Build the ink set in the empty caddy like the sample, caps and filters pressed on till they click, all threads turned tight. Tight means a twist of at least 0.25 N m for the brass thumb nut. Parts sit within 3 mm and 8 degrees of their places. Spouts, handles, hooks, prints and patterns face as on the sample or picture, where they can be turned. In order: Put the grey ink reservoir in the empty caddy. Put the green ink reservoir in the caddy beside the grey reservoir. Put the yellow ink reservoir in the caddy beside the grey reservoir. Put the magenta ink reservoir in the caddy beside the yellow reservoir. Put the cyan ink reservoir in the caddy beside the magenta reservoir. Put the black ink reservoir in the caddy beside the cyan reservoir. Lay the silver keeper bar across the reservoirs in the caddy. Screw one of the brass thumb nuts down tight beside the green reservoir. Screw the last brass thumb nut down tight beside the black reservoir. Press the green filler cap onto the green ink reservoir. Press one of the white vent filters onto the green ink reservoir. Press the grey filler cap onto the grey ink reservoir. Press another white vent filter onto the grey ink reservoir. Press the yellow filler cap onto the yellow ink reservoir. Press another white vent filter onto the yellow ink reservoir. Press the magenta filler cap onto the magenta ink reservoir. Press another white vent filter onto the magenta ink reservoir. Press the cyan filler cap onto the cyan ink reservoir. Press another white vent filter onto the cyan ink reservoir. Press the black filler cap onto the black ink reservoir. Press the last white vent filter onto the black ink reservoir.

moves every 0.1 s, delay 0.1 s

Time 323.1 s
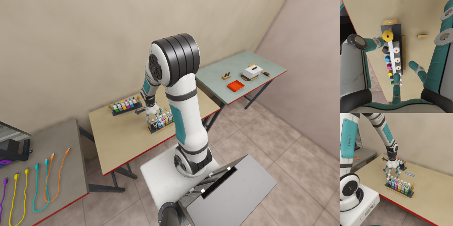C554 R473672375500600500532500595082t500448646i612463630m525534647r470543646l388464630e509531318

R513475510500457500500t500507501l499500499
R514475510500457500500
R514476510500456500500
R514477510500456500500
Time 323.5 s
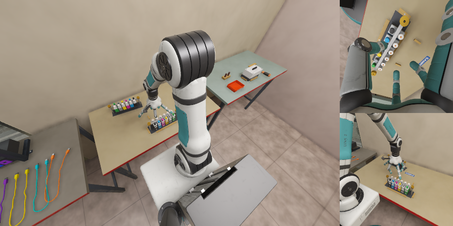C554 R478661379499600500468500595071t500457647i613463629m525534647r474535646l389464631e514528313

R515479510500457500500l498499498
R515481510500459500500
R514485510500465499500
R512490509500473499500
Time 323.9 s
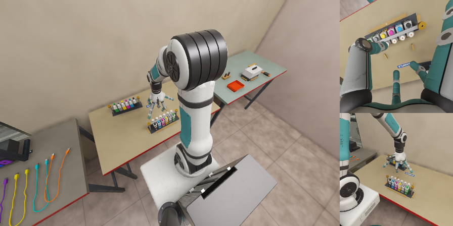C554 R483652384499600500419500558070t500457647i613463629m525534647r474535646l387463629e517527311

R509496505500484500500
R506499503500494500500
hold
hold
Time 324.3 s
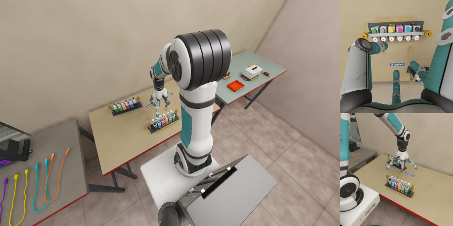C554 R486651387500600499409500540070t500457647i613463629m525534647r474535646l387463629e518527311

hold
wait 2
R500500499
hold
hold
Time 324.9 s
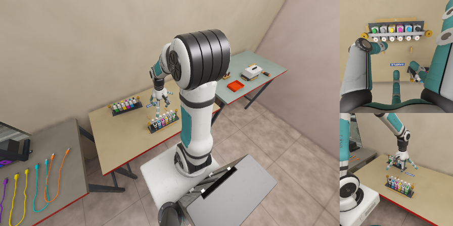C554 R486651386500600499409500541070t500457647i613463629m525534647r474535646l387463629e518527311

hold
hold
hold
hold
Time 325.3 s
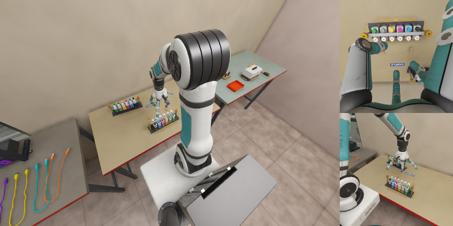C554 R486651386500600499409500541070t500457647i613463629m525534647r474535646l387463629e518527311

hold
hold
hold
hold
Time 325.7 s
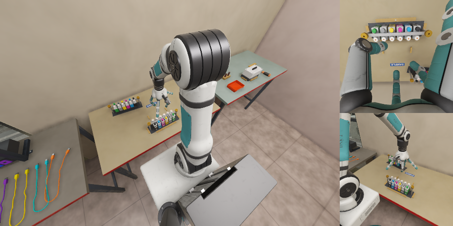C554 R486651386500600499409500541070t500457647i613463629m525534647r474535646l387463629e518527311

done
